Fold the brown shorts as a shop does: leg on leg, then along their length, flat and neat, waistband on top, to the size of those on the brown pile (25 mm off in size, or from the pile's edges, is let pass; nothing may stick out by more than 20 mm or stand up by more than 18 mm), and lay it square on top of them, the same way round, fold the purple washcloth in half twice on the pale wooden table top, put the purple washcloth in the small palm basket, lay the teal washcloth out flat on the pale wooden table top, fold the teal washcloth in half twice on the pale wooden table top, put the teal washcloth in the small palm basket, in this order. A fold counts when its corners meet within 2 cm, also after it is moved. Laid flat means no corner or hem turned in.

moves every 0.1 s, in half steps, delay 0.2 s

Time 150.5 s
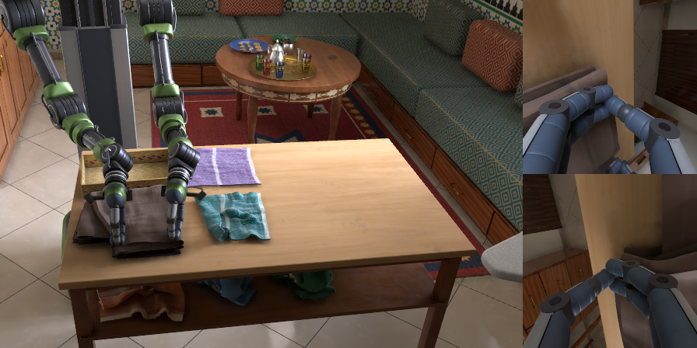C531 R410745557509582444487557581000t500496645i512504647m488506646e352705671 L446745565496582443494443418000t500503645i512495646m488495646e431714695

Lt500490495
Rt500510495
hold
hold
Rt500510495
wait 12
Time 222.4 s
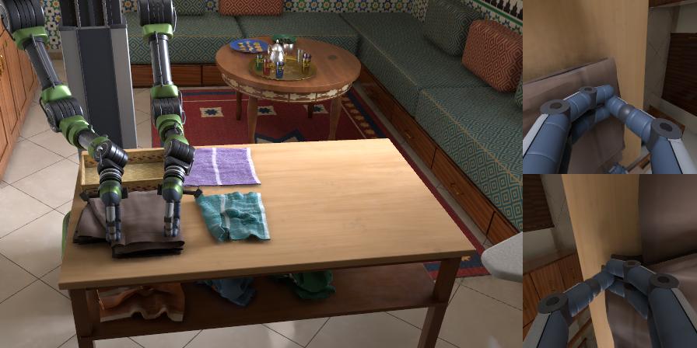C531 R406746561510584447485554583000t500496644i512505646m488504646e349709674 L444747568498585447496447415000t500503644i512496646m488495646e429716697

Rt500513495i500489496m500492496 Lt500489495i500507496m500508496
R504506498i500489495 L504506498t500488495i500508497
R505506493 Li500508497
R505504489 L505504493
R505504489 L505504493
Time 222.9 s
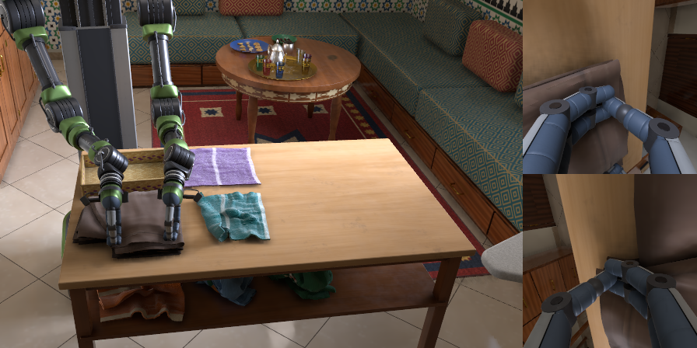C531 R406749561510584446484555582000t500499644i512503647m488504646e348710674 L444749568498584445497445416000t500501643i512496645m488496645e429717698

R507504490 L505502493t500490495i500509496
R508504489 L505504493
R508504489 L505504493
R506504487 L505504493
R507502490 L505504493
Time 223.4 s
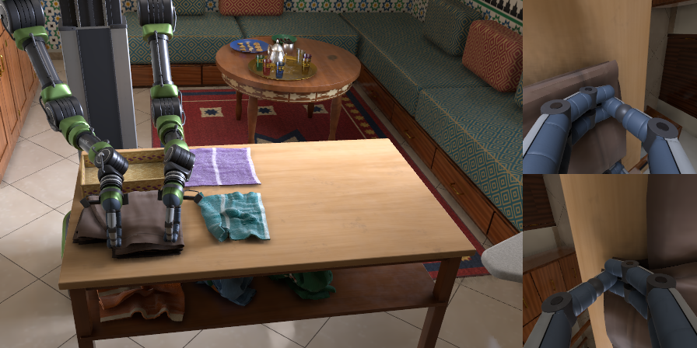C531 R407749558510584446484555582000t500499644i512503647m488504646e349707672 L444749567498584445497445416000t500500643i512496646m488496646e429715697

R506504492 L505504493
R506506495 L503506495
R505510496 L503508500
R504510498 L502512501
R503512500 L503512502
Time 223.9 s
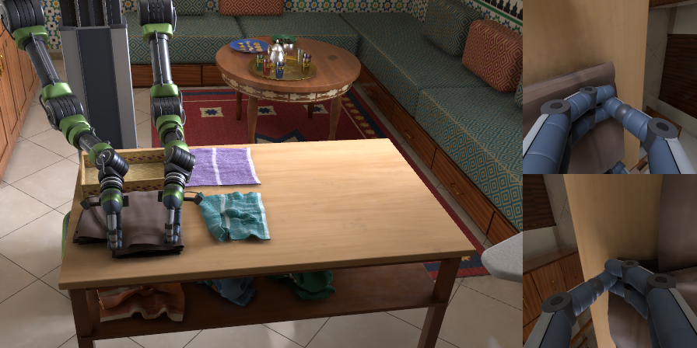C531 R407750556510584446484555582000t500499644i512503647m488504646e350705670 L445750565498584445497445416000t500500643i512496646m488496646e429714695

hold
L503510500
Rt500511495
L503508500
hold
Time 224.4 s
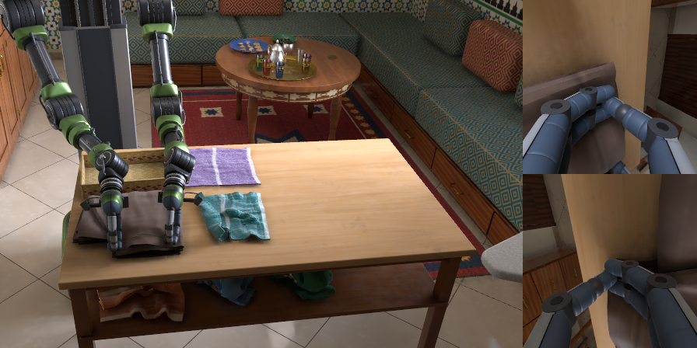C531 R407750556510584446484555582000t500499644i512503647m488504646e351705670 L445750565498584445497445416000t500500643i512496646m488496645e429714695

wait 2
R503496500502500501500 L504498501503500500500
R504486501 L503486502
R503474502504502501500 L503474502503502500500
R504464505504504501500 L503466507504504501500
R500454510504504501500 L504454512506504499500
R500450517504504501500 L505450518506504499500
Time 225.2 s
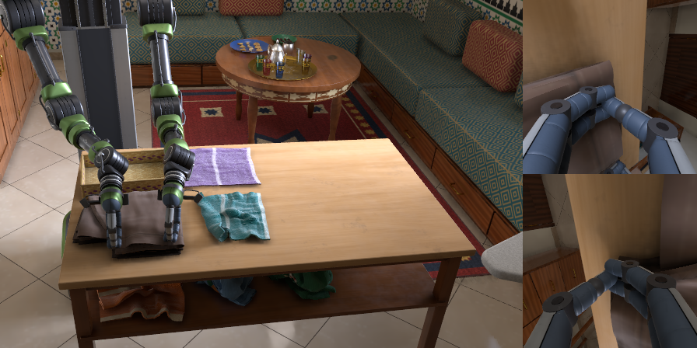C531 R407747557510585448485553583000t500499644i512503647m488504646e351705670 L445747565498585447496447415000t500500643i512496646m488496646e429714695

R497446525506504502500 L503446527507504500500
R496444534509504501500 L503444534507504500500
R492444543509506501500 L503442544507504500500t500497498i500505498m500505498
R489444554509506501500t500496501i500500499m500501501 L505442555508504499500t500502501i500501500m500500501
R486444566509506501500t500495501i500501500m500502501 L503444568510504500500t500503501i500499500m500499500
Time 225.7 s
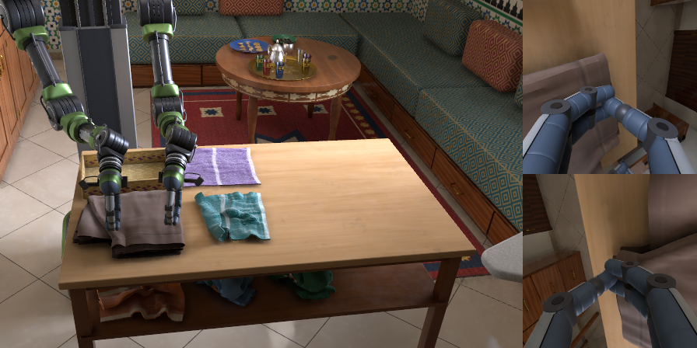C531 R406735562508587452487549586000t500499644i512503647m488504646e351706672 L445735571497587451493451413000t500500643i512496646m488496646e430714696

R483446576509506501500 L504448578510504500500i500500499
R481450587509506501500t500499500i500499500 L504452588510506500500i500500499
R478456594510506502500t500501499i500498499m500499499 L505456597510506500500i500501500m500501500
R476462600510506502500 L505460604510506500500m500501500
R476466603508506503500 L505466608510504500500t500501500
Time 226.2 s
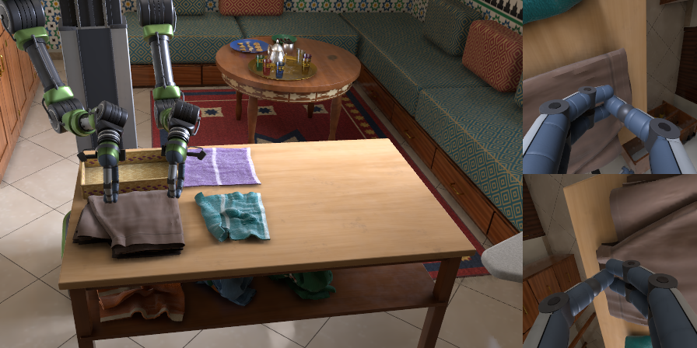C531 R402724576506590457491544589000t500496645i512504647m488506647e349712678 L445724585496590457490456411000t500503644i512495646m488495646e431719701

R474472604508506503500t500502500i500498499m500498499 L505472608509504501500
R475476602508504503500 L504476606507504500500
R478480594507504500500 L505482597507504500500
R481486587506504502500t500501499 L504486588507504500500
R484490572506504502500i500499499 L504490574
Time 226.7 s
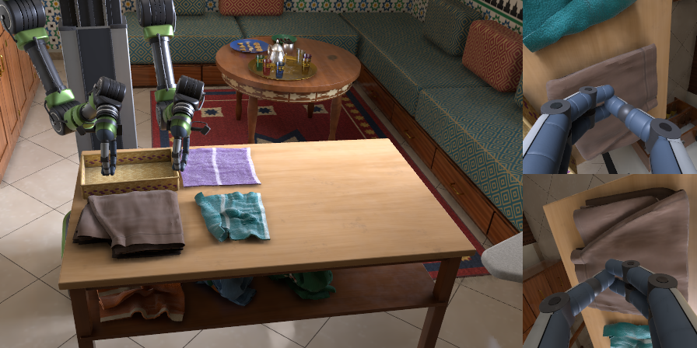C531 R396715601503593462494538592000t500496645i512504647m488505646e346719688 L446715611495593463487462408000t500503644i512496646m488495646e431724711

R486494558 L504494561504504501500
R492496536i500498499 L504500537
L503502517503502500500
L502502504
hold
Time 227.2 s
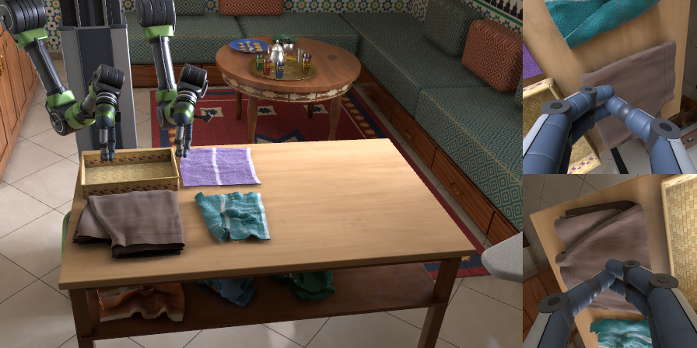C531 R392713614502594465495535594000t500496644i512504646m488505646e344723694 L446713625494594465485465408000t500503644i512496646m488495646e431728718

hold
hold
B495505502
B487513505
B478522509
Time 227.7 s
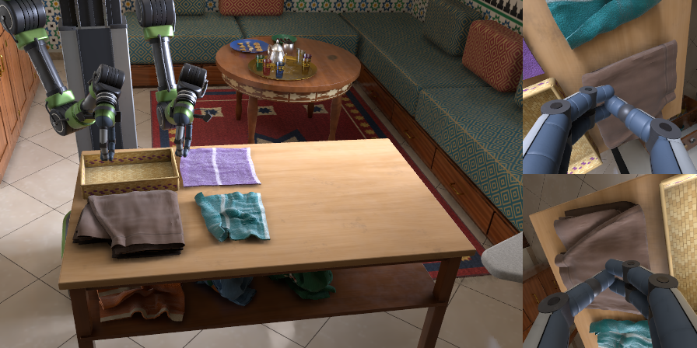C531 R392713615502594465495535594000t500496644i512504646m488505646e345723694 L446713625495594466485466407000t500503644i512496646m488495646e431728718

R511496512 B470529512
B462535515
Li500500499 B458540516
B456542517
B455542517
